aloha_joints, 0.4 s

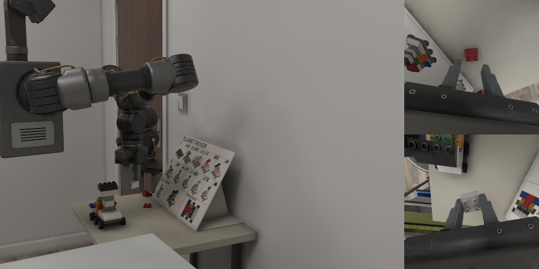R joints 100 15 -114 130 -68 -5 -85, 373 -133 161, 0 -1 -100, 96 28 0, 31. L joints 95 -4 -129 83 -51 9 -144, 518 33 72, 0 0 -100, -61 79 0, 39. Torso joints 799. Base. Camera -252 -1456 571, 56 81 -16, 82 -57 1
[1.654, -0.064, -2.255, 1.448, -0.893, 0.162, -2.520, 0.35, 1.752, 0.269, -1.987, 2.277, -1.191, -0.092, -1.477, 0.28, 0.799, 0.000, 0.000, 0.000]

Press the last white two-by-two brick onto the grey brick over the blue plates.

[1.653, -0.064, -2.255, 1.449, -0.892, 0.161, -2.520, 0.35, 1.801, 0.051, -1.887, 2.196, -1.204, 0.017, -1.122, 0.18, 0.799, 0.000, 0.000, 0.000]
